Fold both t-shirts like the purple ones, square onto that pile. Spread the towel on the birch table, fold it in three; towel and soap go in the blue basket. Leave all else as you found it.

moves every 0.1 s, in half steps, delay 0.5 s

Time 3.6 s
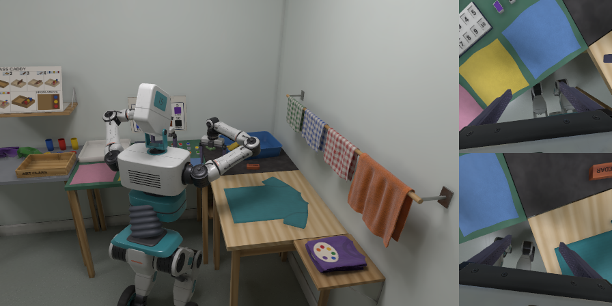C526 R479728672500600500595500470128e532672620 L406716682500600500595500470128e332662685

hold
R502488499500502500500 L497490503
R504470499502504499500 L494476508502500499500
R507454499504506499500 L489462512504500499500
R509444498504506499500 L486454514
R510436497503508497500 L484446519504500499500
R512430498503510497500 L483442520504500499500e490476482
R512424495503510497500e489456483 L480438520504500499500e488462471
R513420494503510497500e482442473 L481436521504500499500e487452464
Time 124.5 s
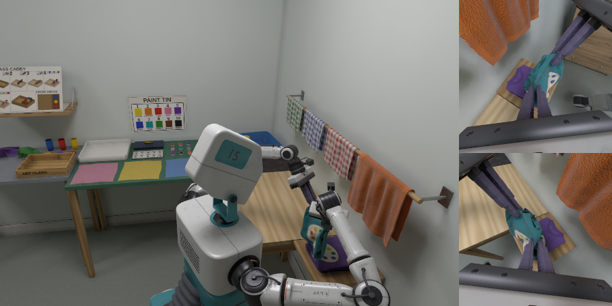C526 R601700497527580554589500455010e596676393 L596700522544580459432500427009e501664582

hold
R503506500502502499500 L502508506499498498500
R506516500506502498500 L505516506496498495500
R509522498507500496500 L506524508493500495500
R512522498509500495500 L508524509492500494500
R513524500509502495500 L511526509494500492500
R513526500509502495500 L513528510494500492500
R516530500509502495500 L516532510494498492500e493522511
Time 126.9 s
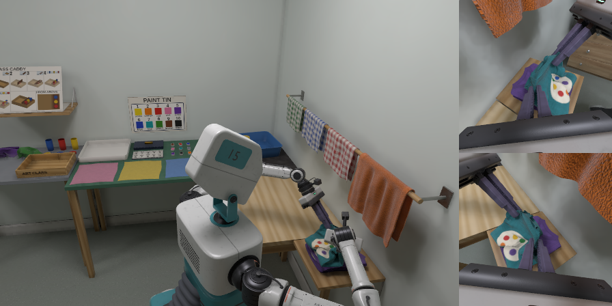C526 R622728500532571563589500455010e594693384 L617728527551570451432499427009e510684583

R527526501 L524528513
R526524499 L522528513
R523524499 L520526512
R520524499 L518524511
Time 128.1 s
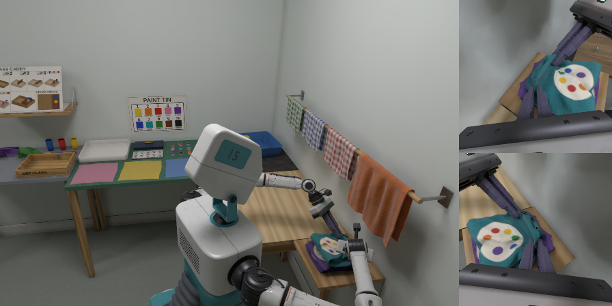C526 R635742503532570564590500455010e595699387 L630742529552570451432499427009e521694573

R506504492498506501514 L503502510503500500516
R508506494501504504500 L505504515500504503500
R511506491504502507522 L505506515495506507524
R508504494504500507500 L506504508494508505500
R506502495502500506508 L507504505495506504508
R509502495501502504500 L506504508498504504500
R507502496503502503508 L505504506498504504508
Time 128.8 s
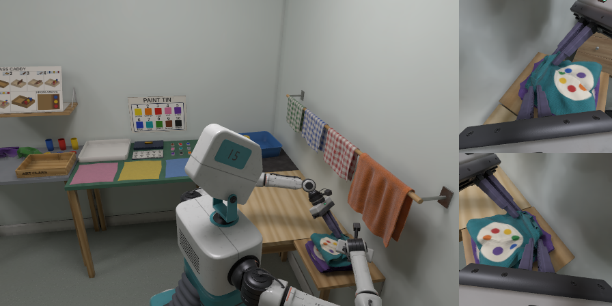C526 R635741502532571563589500454010e596699387 L631742529552570451431500427009e522694573

R506502495 L505502506
R508502494501500502508 L505502506500502500508
R509500495 L506500508
R509500495499502498500 L508502506502498499500
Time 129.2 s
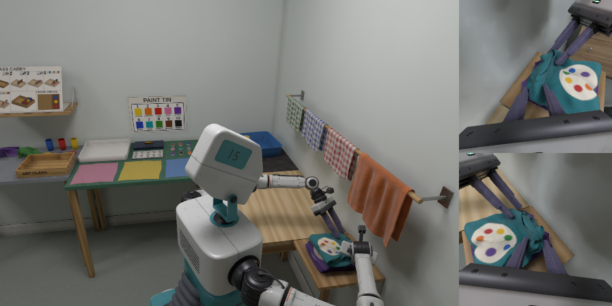C526 R637742501529571565588506454040e595699386 L632742532546570446428494431041e526696568

R507500496497504497500 L506500508503496497500
R506502495 L505500509
L505500506
R503502497
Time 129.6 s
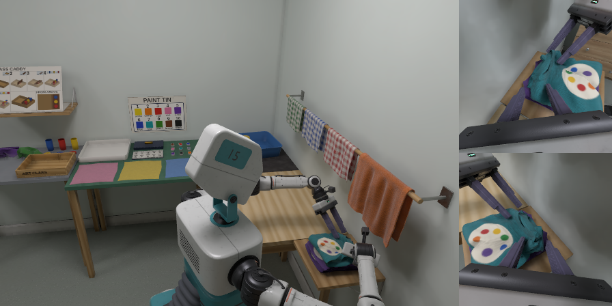C526 R639742500528570565588508453056e595700385 L633743533544570444427492433057e529696564

hold
hold
R495490497497502497500 L493492504503496497500
R487480490496506495500 L485480505505494496500
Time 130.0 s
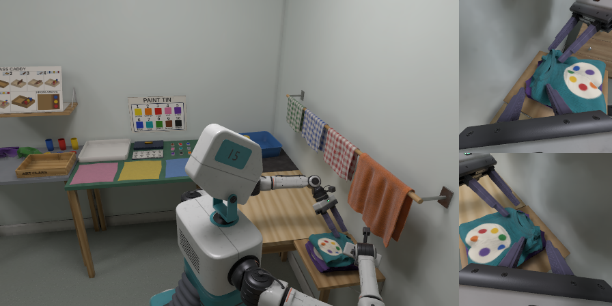C526 R640742499530570564587507452056e595699385 L634743535545570445428494431057e529696563

R480472488496508493500e498496494 L477470507505492496500e459474553
R476470487495506494500e497482490 L473468502506492495500
R470470486493506498500e499474496 L466466500507494499500
R466468487491504502497e503476503 L462466498508496506497
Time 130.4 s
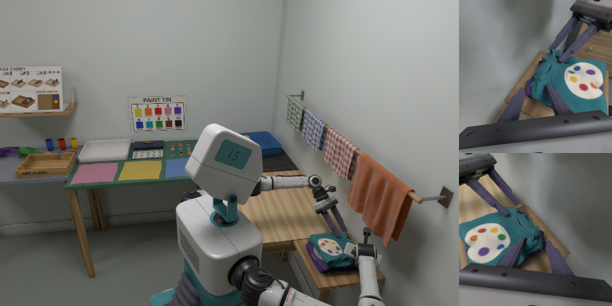C526 R641742498530570564587507452056e594699385 L635743535545570445427494431057e530696562

R463470487487502506500 L459468498510498512500
R460468487485502510496 L456470498512498514496
R458468488485502510500 L456470501510496512500
R458470488487502509500 L455472499509498513500
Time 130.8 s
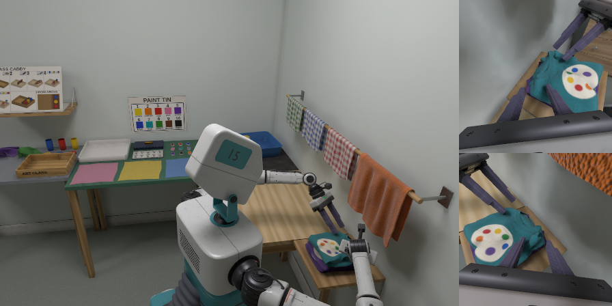C526 R637737496536571560585501447056e594697383 L630737536551571451432499427057e521691574

R461474488487502509500 L456474498509498513500
R464478489488502508500 L459476495509498511500
R469480492490502506500 L465480496508498509500
R474484494492500506497 L473486496506498508497e490474498
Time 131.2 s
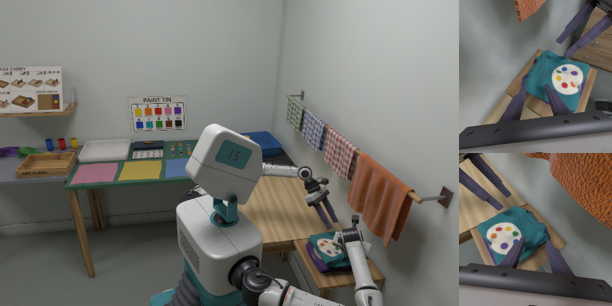C526 R629730493535577553583500445053e594692384 L621730536547578459434501425053e516682578

R485492497495500504500 L485492497e496484498
Le497494500
hold
R500502500500500500497
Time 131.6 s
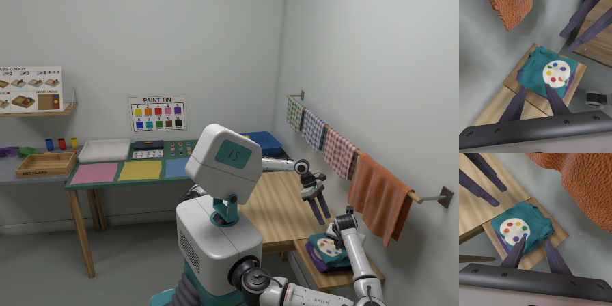C526 R620724490531584545582500443052e596687388 L612724535541584465436500423053e512675579

R500500500 L500500500
hold
hold
R492502512504500499496 L500504484499500498500
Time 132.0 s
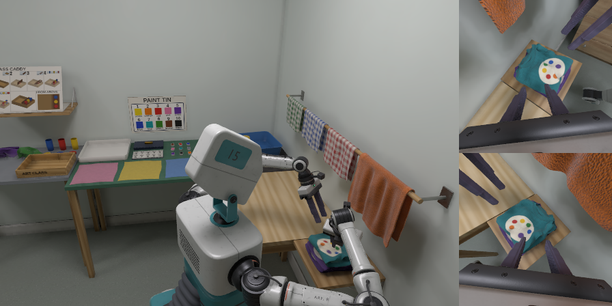C526 R616722489529586541582500443052e596685390 L608722535539587469436501423050e510671579

R482504526507500496489 L501506467496500495500
R478506532509500492500 L501510455494502492500
R476508536512500492492 L502514453492500491500
R476514536513500491500 L502518453491500489500
R479520534515500490491 L504522455490500488500
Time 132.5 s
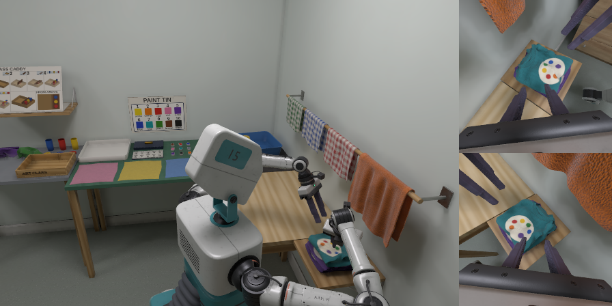C526 R616722490529586541582500443045e596685390 L608722535539586468436500423050e510671579

R483524530515500490500 L503526463490500488500e493518511
R487528522513500491497 L502528475491500489500e493518511
R492530512512498492500 L501532486494500492500e493522511
R497532505509498495500 L500536494496500495500e498522507
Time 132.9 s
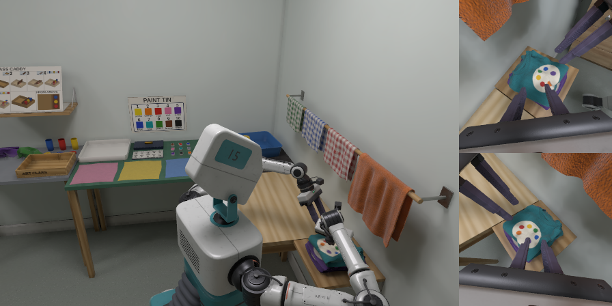C526 R611723497533581548582500443030e597686392 L608725525544582464436500423050e510673580

R501538502 L500538497e497516505
R500542500 L500540500e500514503
R500540500 L501538502
R500534500 L500532500
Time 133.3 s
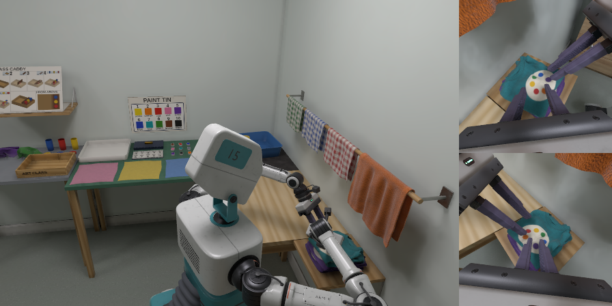C526 R608729503539573556582500443018e598690393 L609731518551576459436500423050e509677582

R500520500 L498518501
hold
L500502500
hold
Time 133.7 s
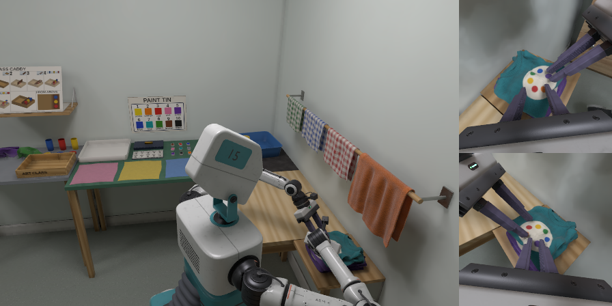C526 R608738503540571558582500443018e597695391 L609739517552574458436500423050e509681583

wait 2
R500502500 L500504500
R502504499 L500506500
R502506493 L500506500
R502504487
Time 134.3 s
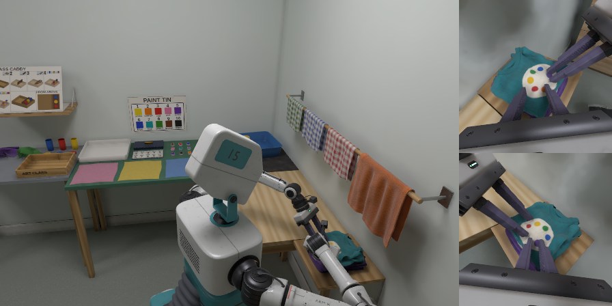C526 R608741503540571558582500443018e597697391 L609742517552575458436500423050e509683583

R501502483
R501502483e493494482
R501502483e493494482
R503502485e494496484
R503502485
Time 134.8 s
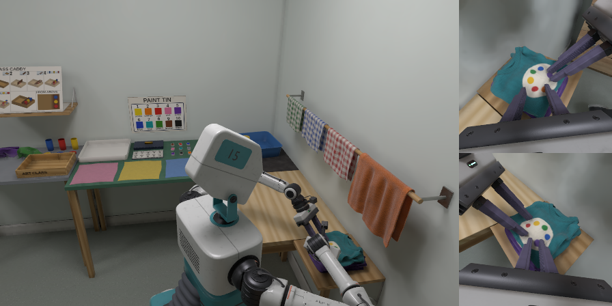C526 R608742502540571558582500443018e597698390 L609743517552574458436500423049e509683583

R503498485
R502486490
R503472497
R507464502
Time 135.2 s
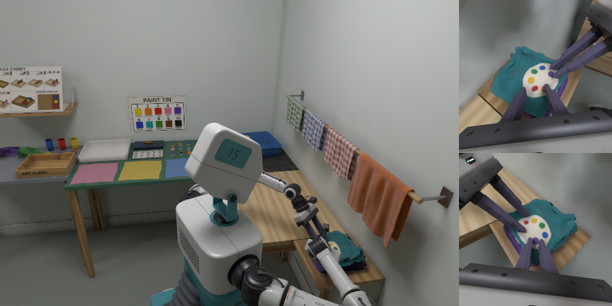C526 R608742499540571558582500443018e595697386 L609743517552574458436500423050e509683583

R510464502
R517470504
R524476506
R535480510
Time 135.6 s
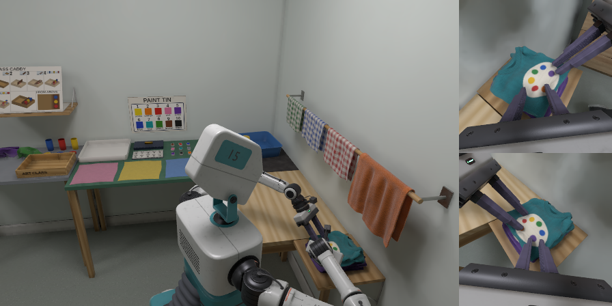C526 R608740496540571558582500443018e594696383 L609743517552574458436500423050e509684583

R547484515
R551490517
R553498516
R550508515
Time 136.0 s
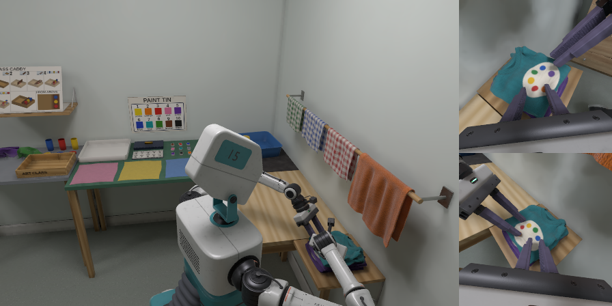C526 R611733497540571558582500443018e594693383 L609743517552574458436500423050e509684583

R549518514
R542526512
R532530510
R524530506
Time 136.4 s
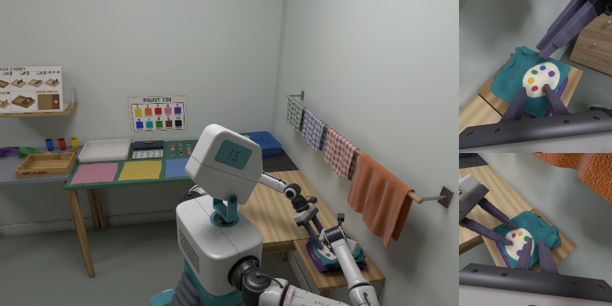C526 R621730500540571558582500443018e595692386 L609743517552574458436500423050e509684583

R518532503
R510532502e500506500
R507528502
R510516499
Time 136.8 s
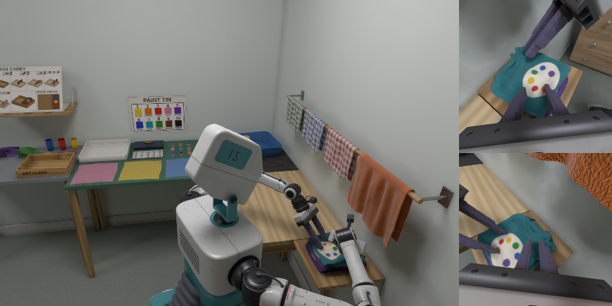C526 R631734503539571558583500444018e596694389 L609743517552574458436501423050e509684583

R514508498
R518504500
R518504500
R520502499
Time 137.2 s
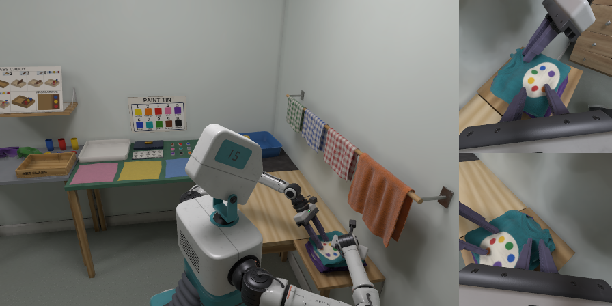C526 R634741504540571558582500443018e597696390 L609743517552574458436500423050e509683583

R520502499
R520504502
R518504500
R514504498
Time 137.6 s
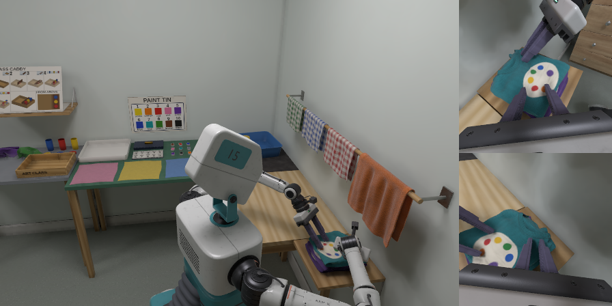C526 R637742504540571558583500444018e597697390 L609743517552574458436501423050e509683583

R509504498499502498500
R504504499
hold
hold
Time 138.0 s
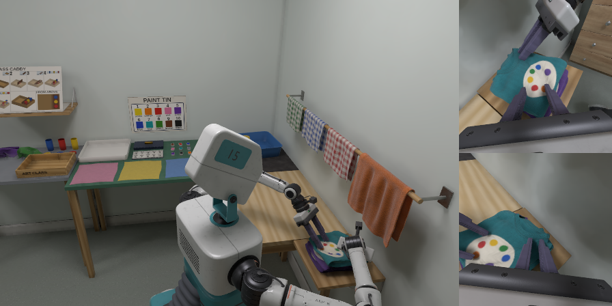C526 R641742504539571559583501444018e597697391 L609742517552574458436501423050e509683583

R496492493 L497490503
R487478488500500500503 L494474502
R477470483500500500500 L494460502
R470468481500502500515 L493454504500500500508
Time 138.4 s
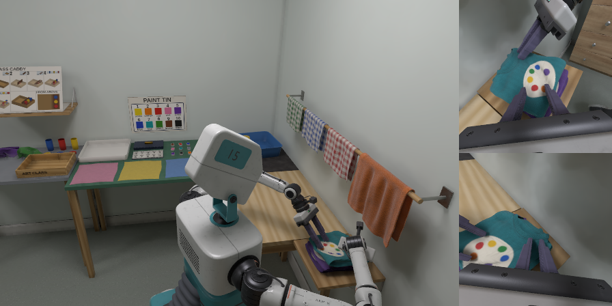C526 R642742504540571558582500443018e597697391 L609742517552574458436501423050e509683583

R464470473500504500500 L489454509502498506500e495468497
R459474467500504500530 L486458514508494512516e501456489
R455476462500504500500 L486458517510492515500e504454483
R453476464498506501509 L485460523511492517523
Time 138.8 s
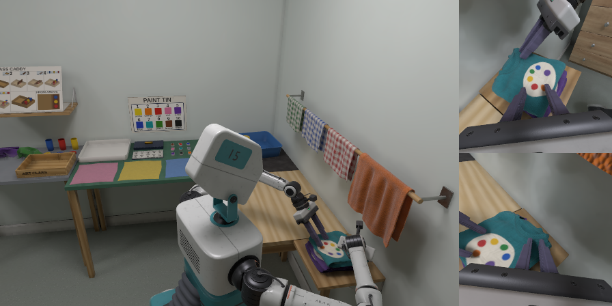C526 R640739502540571558582500443018e597696390 L608739518551575458436500423050e509682583

R456474469492506506500 L483460530511490517500
R458474478486506512508 L480460532511490517508
R458474481483506514500 L480466535511492517500
R460474481482506516508 L480470538510492515505
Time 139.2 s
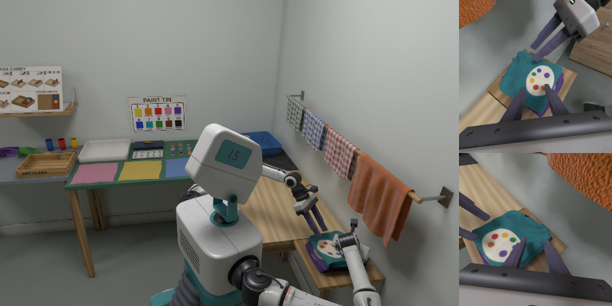C526 R631733495542570557581500441048e594694384 L606729520548579462439500421060e507676583

R462472483482506516500 L481474537509494513500
R463472484482506516507 L483478536509494513505
R467472486483506514500e507466530 L484484534508494512500
R471472488485506513506e505464527 L486488530508494509500
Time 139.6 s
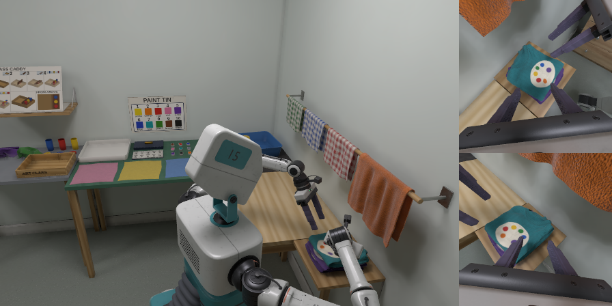C526 R621727489541576550578500437065e593690381 L602720527540587472444499417081e507667579

R475474490485504513500 L493494519
R479476491486504512504 L498498504501500502500
R484480493488504510500
R488484495491504508500
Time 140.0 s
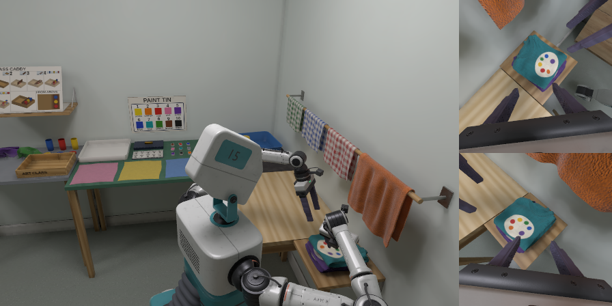C526 R613721485534586538574500433080e595684387 L598715535532593480449500414091e507663577

R493490498
R499496498498500501500
R500500500
hold
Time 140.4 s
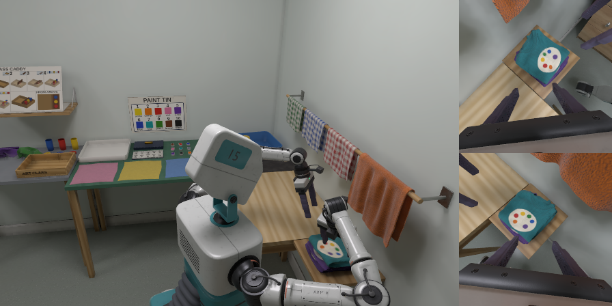C526 R608715483527592527572500431090e596677393 L596714538530594483450500413091e507661576

R501502504500500500495 L501502502500500500494
R501506520503498497500 L510506499497500497500
R503512537507496496489 L520512499495502491485
R506516550509494492500 L526516496492504488500e498514510
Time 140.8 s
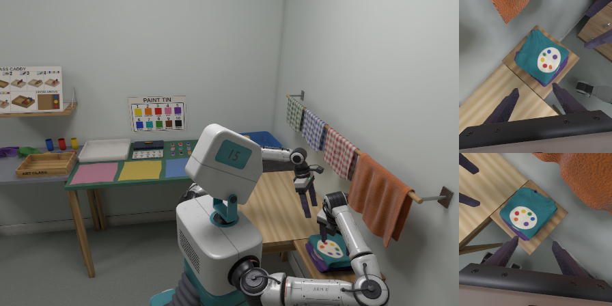C526 R607713482524594524571500430090e596675395 L596713538530594483450500413091e507661576

R507520557511494491493 L530520495491504487490
R505524559512492490500 L533524493491504487500
R507530557514492488492 L538524492490504485488
R506534553515492490500 L541526489490504482500
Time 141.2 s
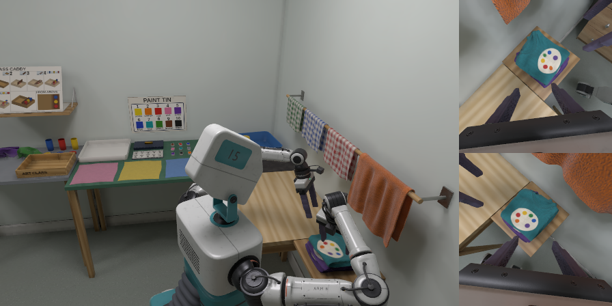C526 R607714485525593526572500431086e597675397 L598714538531593482450500413076e507662577

R505536549515490490492 L542530488489504481489
R505538543515490487500 L545530485489506481500
R504542533515492487494 L547530484490506482489
R504542520515492490500 L546532480490506485500
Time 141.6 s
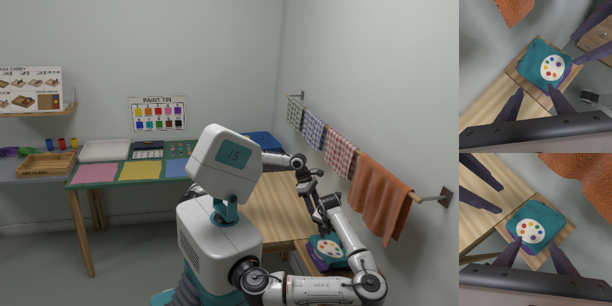C526 R608719498530589535575500434064e598678402 L605719536540588475447499415056e508666579

R501542510512492492500 L546534477491506487490e523534491
R498542504506496495500 L545534475494506490500
R498542501 L540534479495504491497
R500542500 L532536488495504494500
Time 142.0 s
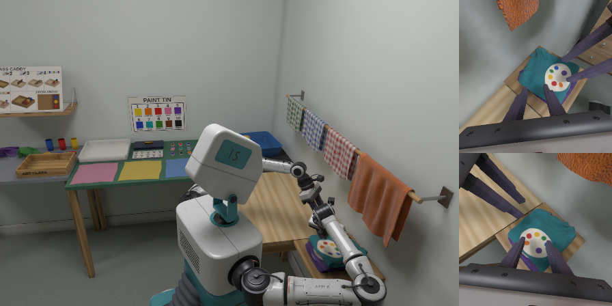C526 R609728508535582546580500440050e600684404 L614726534550580466444500417033e509675581

R502536499 L523536499496502495500
R502520499 L515534503
L513530502
L513520502
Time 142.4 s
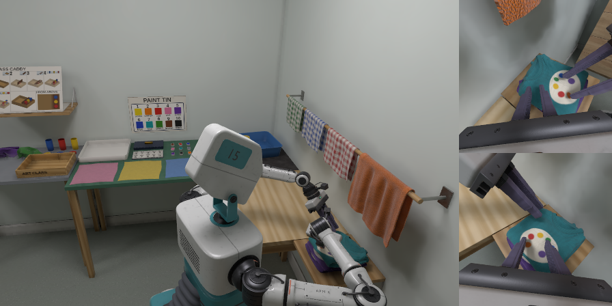C526 R610737510537577553582500443050e600691401 L624733528554573459440500420019e515683579

L513508502
L514504504
L515504503
L517502504
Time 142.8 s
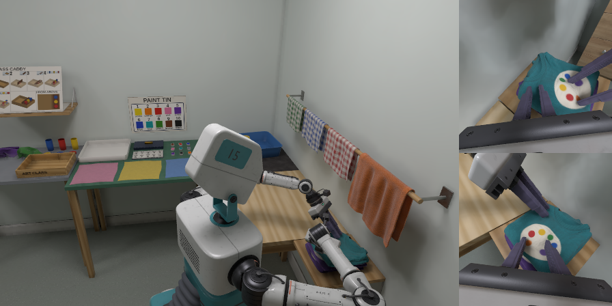C526 R610743510537576553582500443050e600694401 L629741528556571456439500421019e518690576

L517502504
L517502501
L515502503
hold
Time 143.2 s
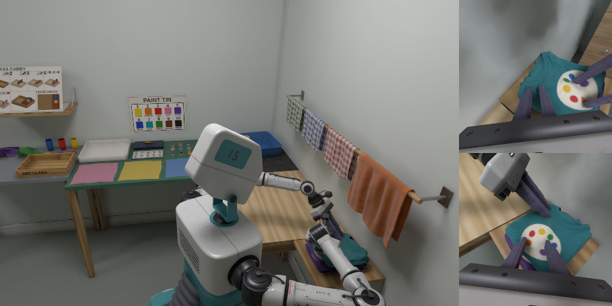C526 R610743510537576553582500443050e600694401 L632742528556571456439500421019e520692574

hold
hold
hold
R499490498 L494490502
